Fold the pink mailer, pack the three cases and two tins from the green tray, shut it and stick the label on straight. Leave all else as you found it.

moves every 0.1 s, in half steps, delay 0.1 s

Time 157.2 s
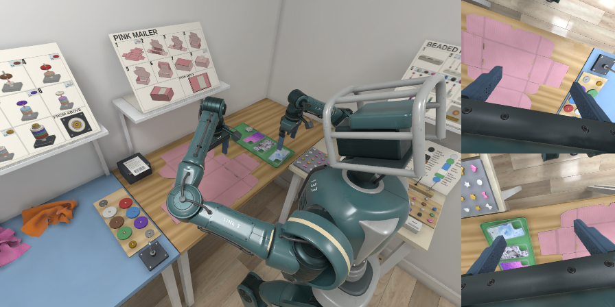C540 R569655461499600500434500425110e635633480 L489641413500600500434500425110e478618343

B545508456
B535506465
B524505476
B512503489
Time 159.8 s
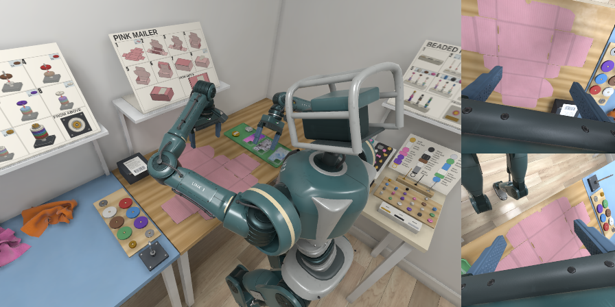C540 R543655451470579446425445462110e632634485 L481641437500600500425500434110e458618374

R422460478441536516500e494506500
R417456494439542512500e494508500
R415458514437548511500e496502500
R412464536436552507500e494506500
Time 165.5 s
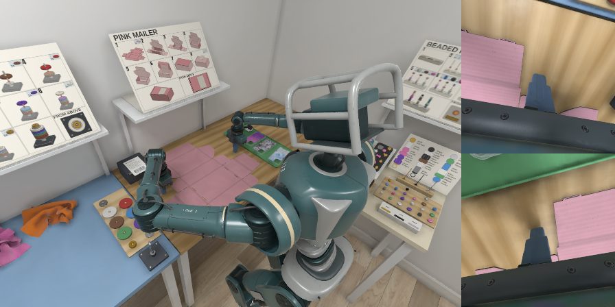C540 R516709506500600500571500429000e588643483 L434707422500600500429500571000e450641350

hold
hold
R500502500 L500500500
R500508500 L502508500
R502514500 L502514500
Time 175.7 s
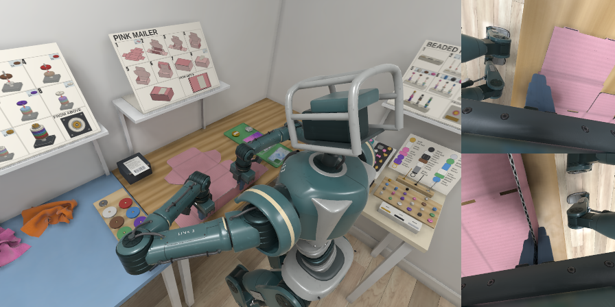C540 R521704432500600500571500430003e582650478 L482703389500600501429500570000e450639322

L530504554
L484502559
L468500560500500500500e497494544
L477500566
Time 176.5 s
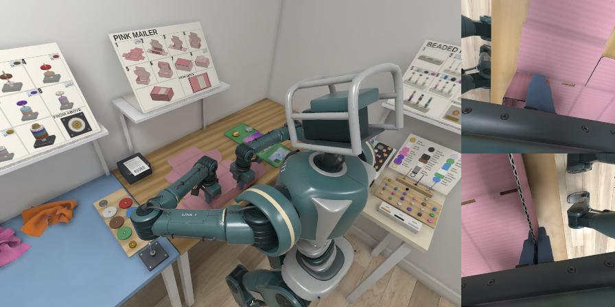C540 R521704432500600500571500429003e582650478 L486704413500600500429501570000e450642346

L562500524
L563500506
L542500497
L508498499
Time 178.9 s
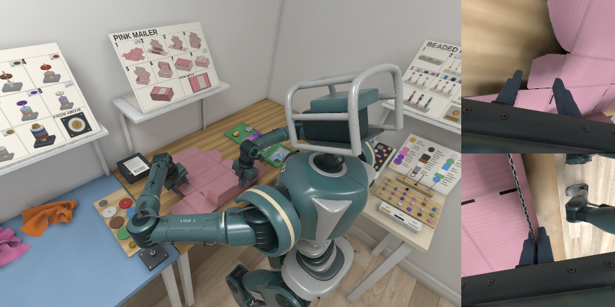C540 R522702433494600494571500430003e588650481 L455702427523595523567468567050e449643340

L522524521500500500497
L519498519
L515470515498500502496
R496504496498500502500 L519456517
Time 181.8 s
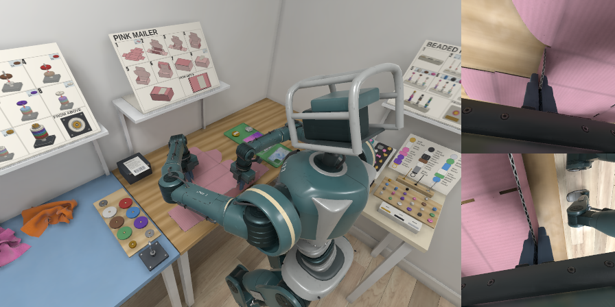C540 R521704432499600499570500429003e583650479 L464705437524595477571499571002e461642377

L509490489535498536500e459480425
L511490487537498537500e465478426
L511492487537498535500
L513492487537500535500
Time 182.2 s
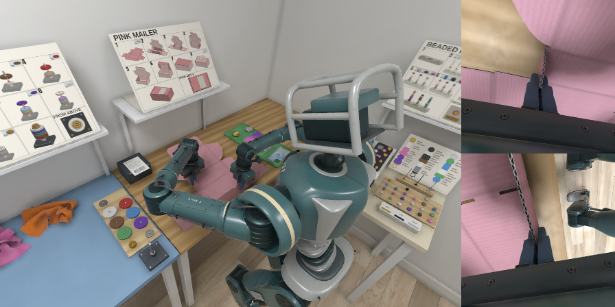C540 R521704432498600499571500429003e583651479 L466702435498600501571500571002e453638363

L513494487537500535500
L515494487537500535500
L515496485537500535500
L515498485534500534500
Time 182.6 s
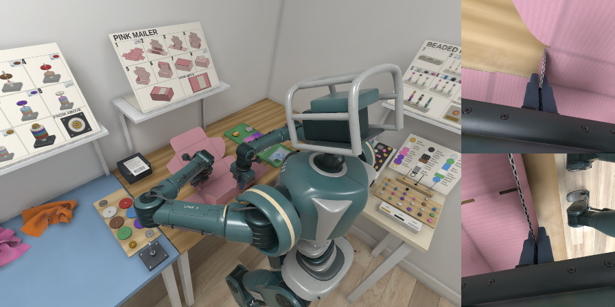C540 R521704432499600499571500429003e583651479 L468701432473593526571500571002e450638352

L515500485534500534500
L517500487532500532500
L512498493521500519500
L504500500506500502500
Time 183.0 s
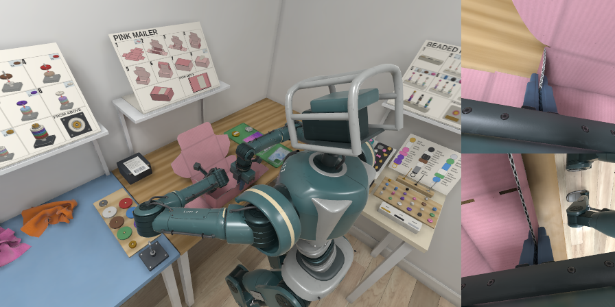C540 R521704432499600499571500429003e582651479 L471700429454576545570501571002e450643348

L493502509483502481500
L485502517463500463500
L481504521455500453500
L481508521457500455500
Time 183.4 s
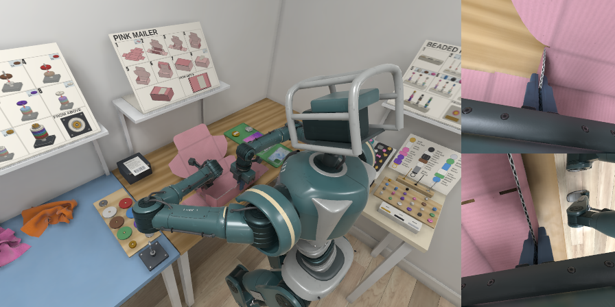C540 R521704432499600499571500429003e582651479 L469700431467589532570501571002e450640349

L481512521457500455500
L483514519459500457515
L489510513476500474514
L494504506
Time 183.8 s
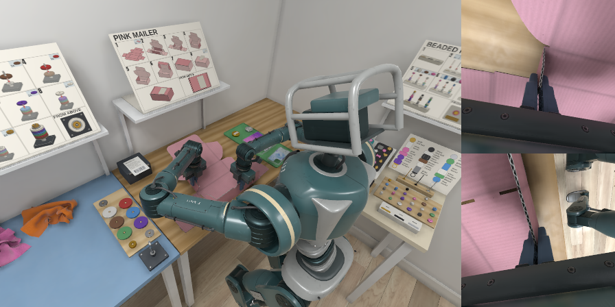C540 R521704432499600499571500429003e582651479 L466702435499600501570500571009e452637360

hold
hold
hold
L498500502500500500500
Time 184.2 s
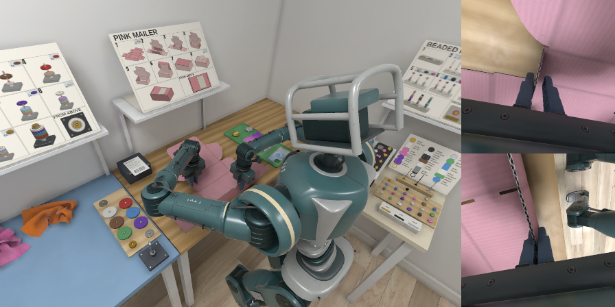C540 R521704432499600499571500429003e582651479 L466702435499600501570500571016e453638361

L498502502498500498500
L498504504487500487500
L496506504476500476503
L494506506470502470500
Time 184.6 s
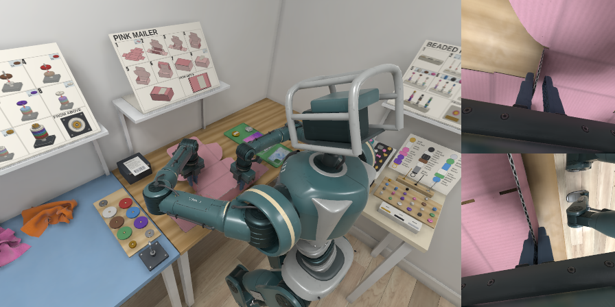C540 R521704432499600499571500429003e582651479 L465702435505600495570500571016e453638363

L495506508468502468495
L495506508468500468500
L496506506470500470484
L496504502483500481500
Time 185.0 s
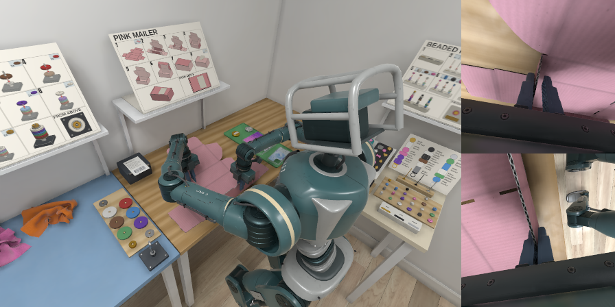C540 R521704432499600499571500429003e582651479 L464703437528592473571500571010e461641377

hold
L502500502500500500500
hold
hold
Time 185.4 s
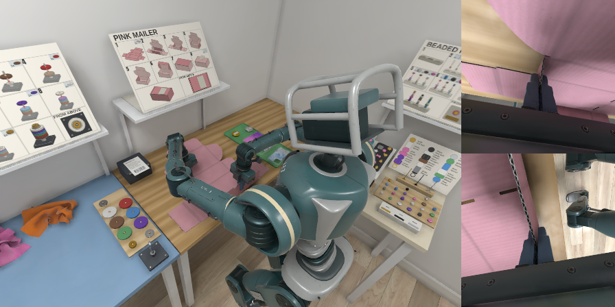C540 R521704432499600499571500429003e582651479 L464704437532589468571500571002e466642383

L502500502502500500500
L506498500511500509500
L510494495522500521500e453478437
L511492491530500528500e448478421
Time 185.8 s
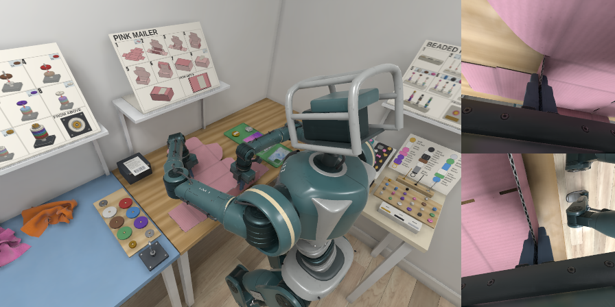C540 R521704432499600499571500429003e582651479 L464703436527592471571501571002e464642381

L513492489534500532500e454482421
L515492487536500533500e463486424
L515494487536500533500e469484428
L517496487536500533500
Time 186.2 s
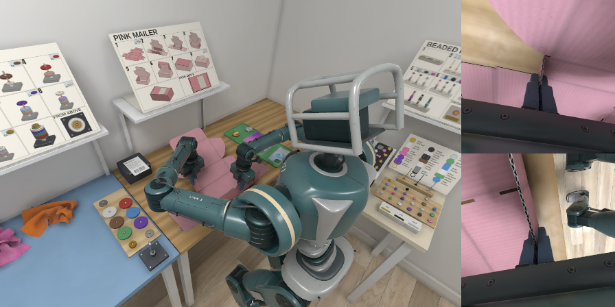C540 R521704432499600499571500429003e582650479 L467701434504600495571501571002e454637365

L517498487536500533500
L517500485536500533500
L519502485534502534500
L519504485534502534500
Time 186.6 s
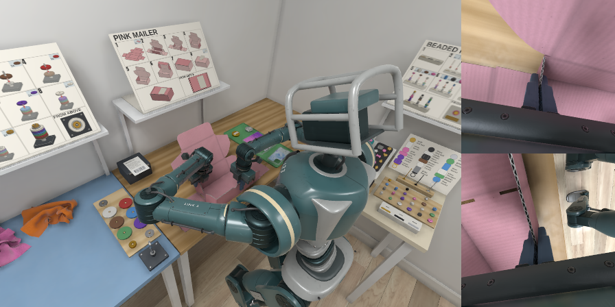C540 R521704432499600499570500429003e582651479 L470700431478595521571501571002e450635354

L519506485534500532500
L519508485534500532500
L519510485534502532500
L517512487530502526500
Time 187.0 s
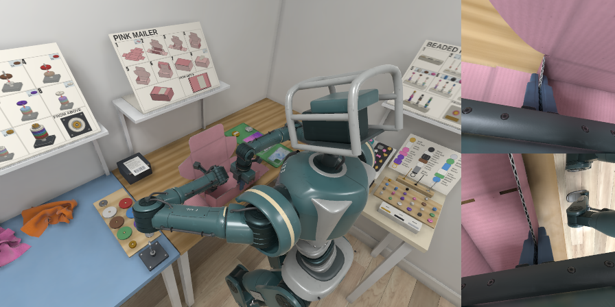C540 R521704432499600499570500429003e582651479 L472700428457580541570501571002e450640349

L512512493
hold
L506510500
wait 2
R500506502502498498514
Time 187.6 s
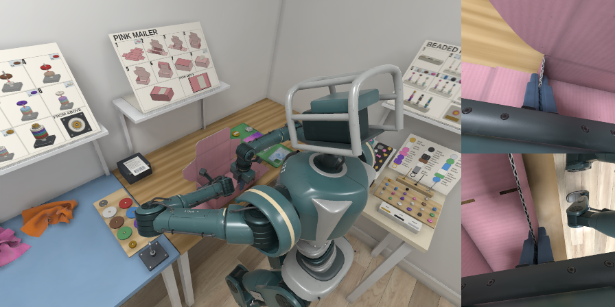C540 R521704432499600499570500429003e582651479 L474701427448568551570501571002e450644348

R500504502502500498519
hold
R505496508500500498512
R535486538
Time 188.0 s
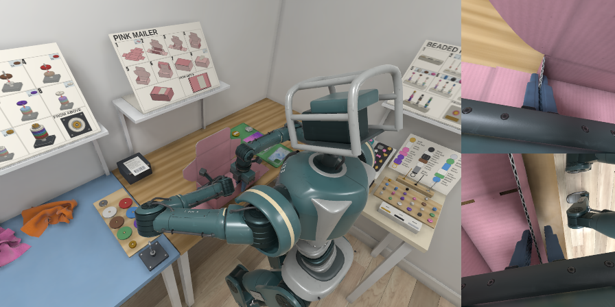C540 R521704432500600500570500429026e582651478 L474701427448569551571501571002e450644348

R569476571500500500505e591472540
R587472588e617464542
R583472590498500504496
R561482596491502517500
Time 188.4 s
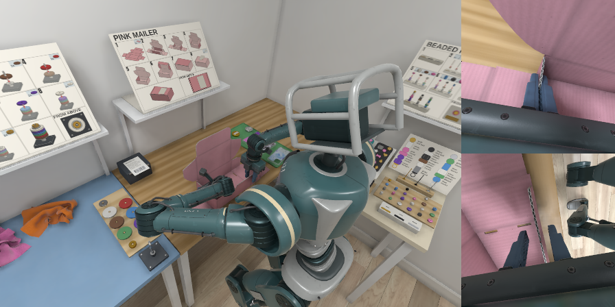C540 R535700447500600499570500429033e598646485 L474701427448569551571501571002e450644348

R534492604482504531489
R503504604473504544500
R479510602470506552490
R461516601470508556500 L502510500502502500500
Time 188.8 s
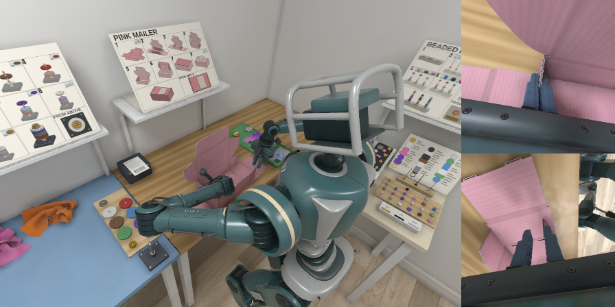C540 R541698468475596485568506427015e627643485 L474701427448569551570501571002e451644349

R449518598470510558496
R426522590476512554500
R405526569481512543495e452550497
R399526511486510531500e438550498
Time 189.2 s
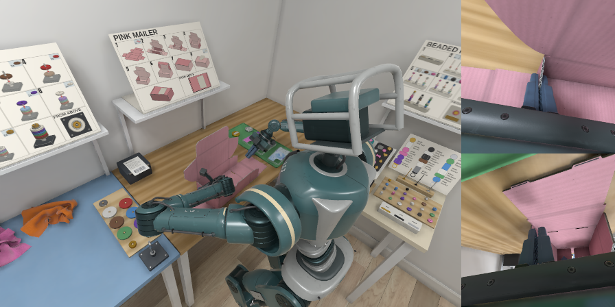C540 R531702485443577471560515421003e635649481 L474701427448569551570501571002e451644349

R413522462493506519500e450536498
R460514443503506508500
R508506445512508499500
R532504448520512495500
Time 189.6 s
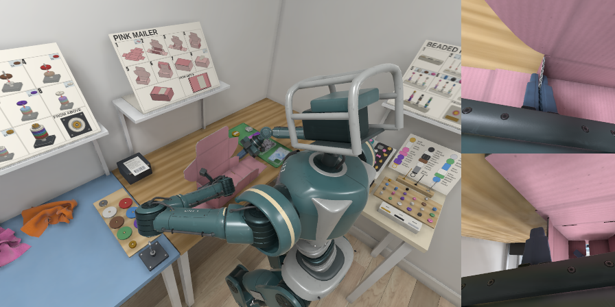C540 R515706483430566471553520417000e627656481 L474701427448569551570501571002e451644349

R530502446523510490500
R516500445528502476500
R504502444531496460500
R494502446534494449500
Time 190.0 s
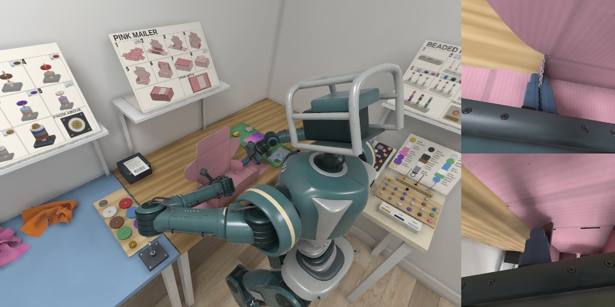C540 R521706471438578490551530420000e632652482 L475701427449569552571500570002e450644349

R488502451534494447500
R477500456533496454500
R465500462529498464500
R454500469531500480500
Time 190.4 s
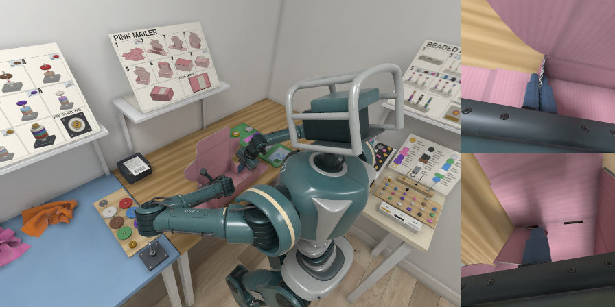C540 R518706461467594510563529428000e610651485 L475701427449569552571500570002e450644349

R446502478532502494500
R441502490526500502500
R442500502519500507500
R462500505e471494492
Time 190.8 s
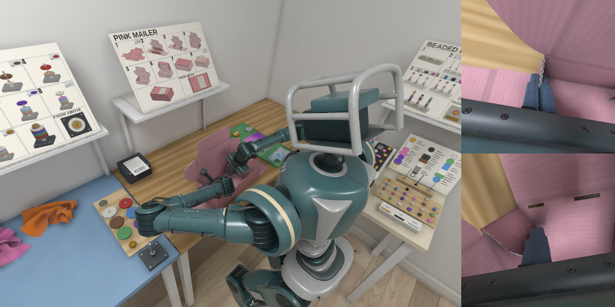C540 R507706457471591529564541435000e589651481 L475701427449569552571500570002e451644349

R492502503500500502500
R541500507484500499500
R581500510469498492500
R597498511464498478500
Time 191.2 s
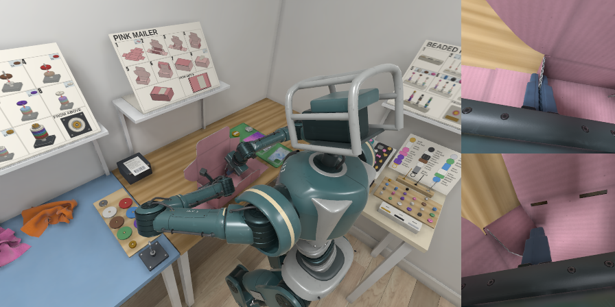C540 R510706458471592524564538433000e589651481 L475701427449569552571500570002e451644349

R595494507467498464500
R593488511473498460500
R596488519479498463500
R600490523488498477500
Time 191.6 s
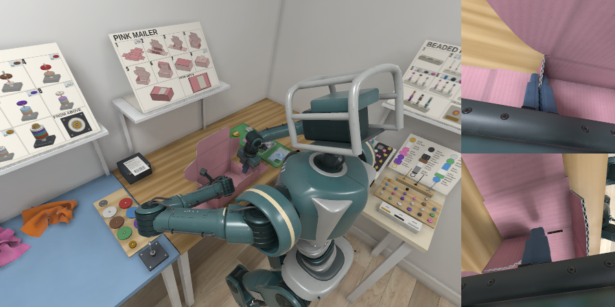C540 R527705460490599505569511429000e603647485 L475701427449569552571500570002e450644349

R599494517
R593500485498500496500
R573504451e556494498
R521506432
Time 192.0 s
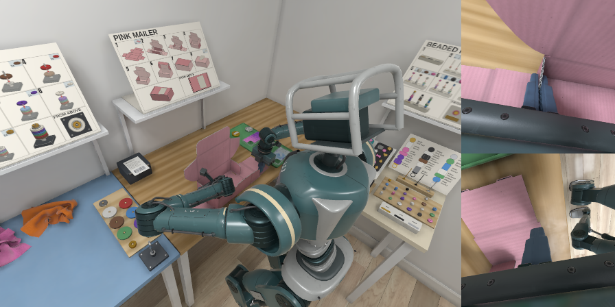C540 R549703460500600500570500429000e619645486 L475701427449569552571500570002e451644349

R469504438
R446504472
R447502510
R448500530
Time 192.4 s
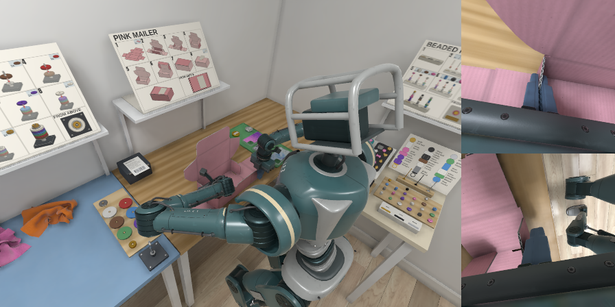C540 R546704451500600500570500429000e613647486 L475701427449569552571500570002e451644349

R446500528
R443500514
R442500500
R445500484
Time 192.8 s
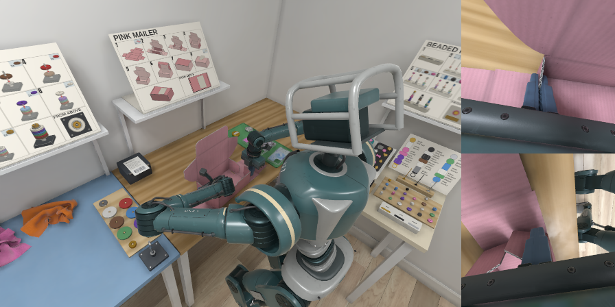C540 R533704456501600499570499429000e604647485 L474701427448569551570500571002e451644349

R450500472
R457500457
R468500450
R488502445
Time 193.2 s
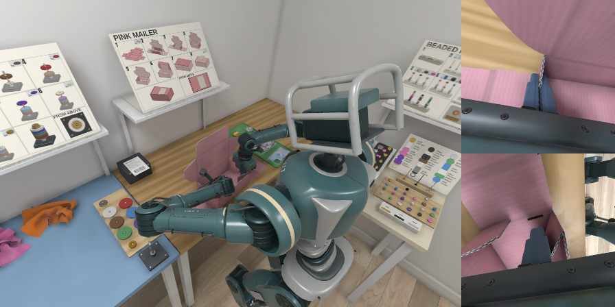C540 R524704449500600500570499429000e593648483 L475701427448569551571500571002e451644349

R502502448
R506500468e490498497
R503500492
R507498540
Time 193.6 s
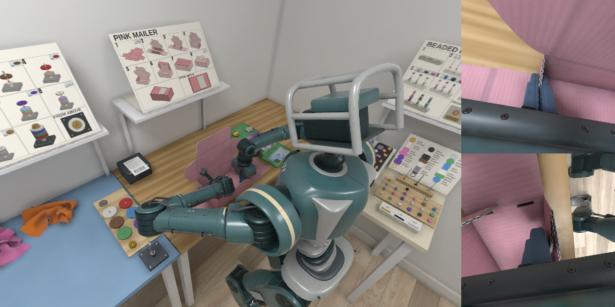C540 R523704441500600500570500429000e588650481 L475701427449569552572500570002e450644348

R516496579
R535484594
R552476586498504500500 L496510498502498500500
R560472580492526501500 L496510496504498498500
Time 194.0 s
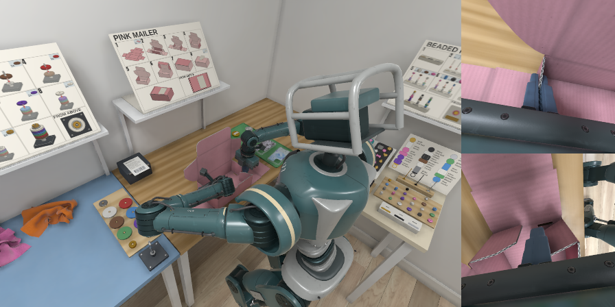C540 R529702456500600499570499429000e597647484 L475701427449569552571500570002e451644349

R558478576484552499500 L494510496508498495500
R551488569478574498500 L494510496508498493500
R544498561474584498500 L494510496508498493500
R542500557474588498500e576494495 L494510496510498493500
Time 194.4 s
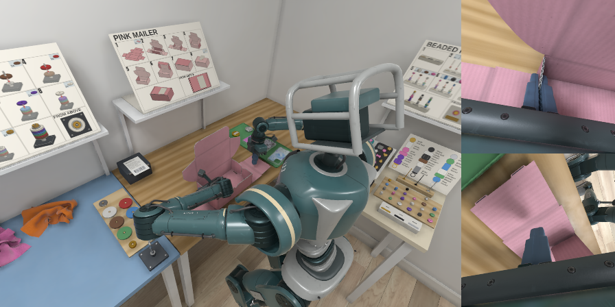C540 R539698469498599489543491410000e615644486 L475701426451569554571496570002e450644346

R540500557474590498500e576492491 L494510494510498493500
R540500557472590500500e573492487 L496510496506498496500
R540502557472588500500
R540500557472588500500
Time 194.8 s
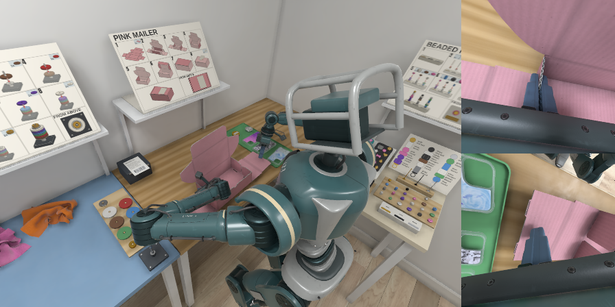C540 R548698481486596474481472406000e631643484 L474701426455568557571489570002e450644342

R538500553474582500500
R525500534484552499500
R509502511494520498500
hold
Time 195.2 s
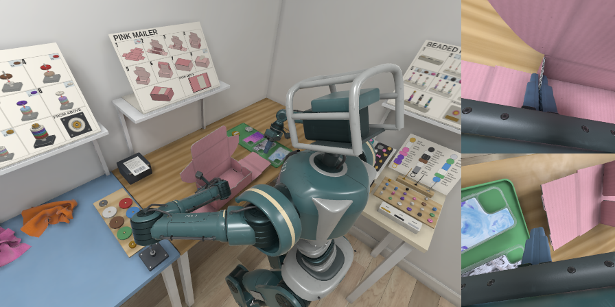C540 R556698491470590470436457437000e643642481 L474701426454568557571489570002e450644342

hold
hold
R498500500
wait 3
R493530492
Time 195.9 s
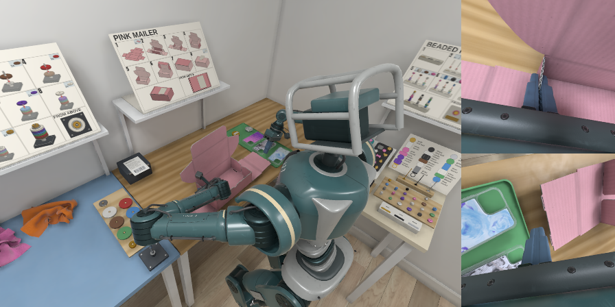C540 R556698491470591470435458437000e643642480 L474701426454568557571489570002e450644342

R489556485
R478562474
R468542466
R465502464
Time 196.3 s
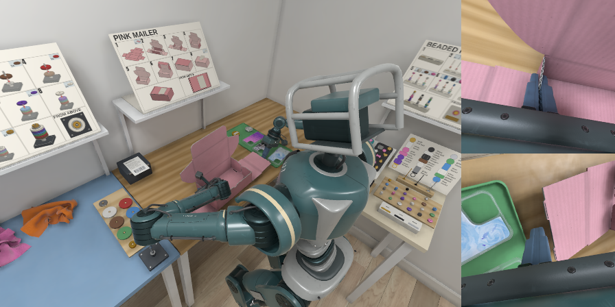C540 R553708487470591470435458437000e641645481 L474701426454568557571489570002e450644342

R468464470500500500514
R466442470500500502512e483480511 L502510502498500502500
R464444469500500502524e481482511 L506510506496500506500
R468448472500500500500 L506510506494500506500
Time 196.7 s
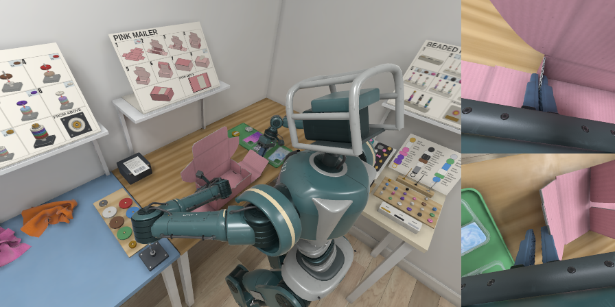C540 R547700481470591470435458436012e637645482 L474701426452569554571494571002e450644343

R470452476498500500528 L506510506494500506500
R470456476 L506510504496502504500
R470462476500500500524
R468466472500500500500 L504510502502502500500
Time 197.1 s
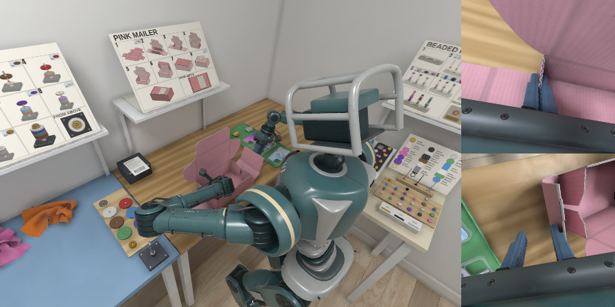C540 R541692477470591470435458437039e633643484 L474701426448569551570501571002e450644348

R466470468498500500519
R461476463
R455480459498500502508
R453490455496500504500
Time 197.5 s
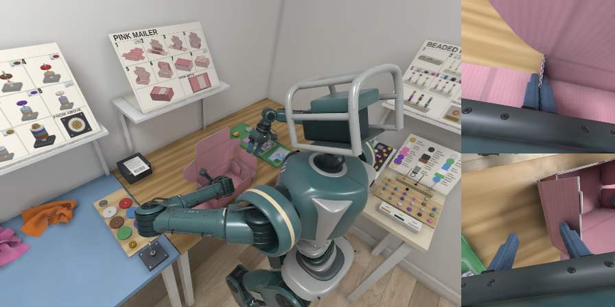C540 R533685469470590470435457437070e626642486 L474701426448569551571501571002e450644348

R453500453494500506500
R455518453492500507500
R457530459491500509500
R470538470491500509500
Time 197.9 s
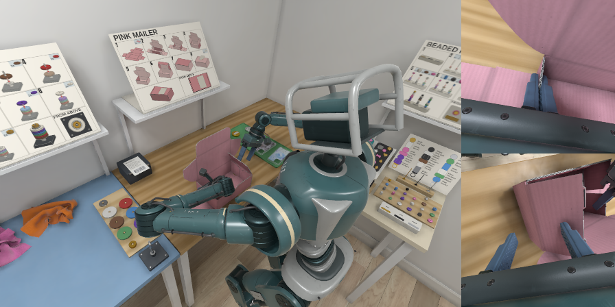C540 R524685460467588467437453438070e618645486 L474701426448569551571501571002e450644348

R481538481494500506500
R485534485500500498500e484510497
R485532485507500491500e468500500
R487534489519500483500
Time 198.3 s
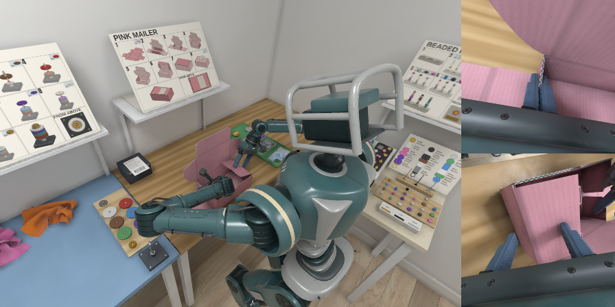C540 R519692455463585463439448440070e615649485 L474701426448569551571501571002e450644348

R494540494526500472485
R500534500532498466500
R506526506535498463470
R511518511536500465500
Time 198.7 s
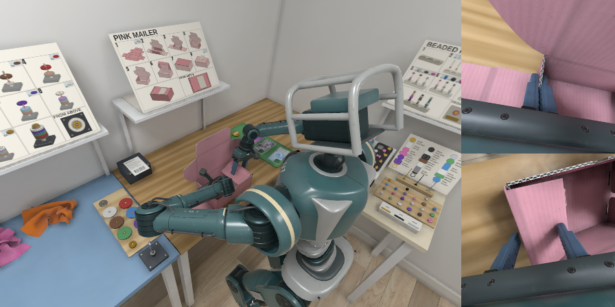C540 R518700454483597482431475432056e602648485 L474701426448569551571501571002e450644348

R511518515534500471484
R497528520534502496500
R484536525536502522497
R480534530537500535500e520510503
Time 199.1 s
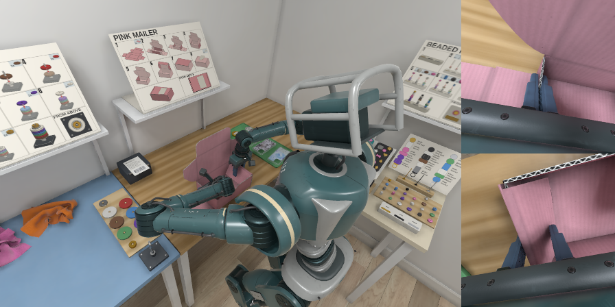C540 R519703456496600504429500430036e591645483 L474701426448569551571501571002e451644349

R480522528535500536500
R485510517522500523500
hold
hold
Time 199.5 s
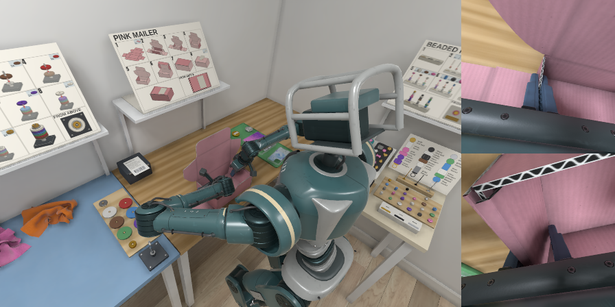C540 R515708461474593526429500430034e595647484 L474701426448569551571501571002e450644348

hold
R502502506500500500485
R507504510500500500474
R511504513
R513504515502500498490
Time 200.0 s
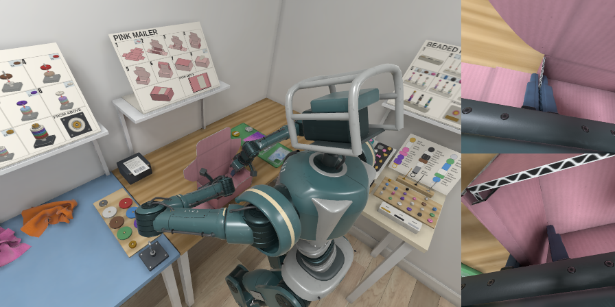C540 R515708461473593526429499430028e596647484 L475701427449569551571501571002e451644349

R509508509502500498490
R505512508502500496490
R507518508502502496500
R502524502
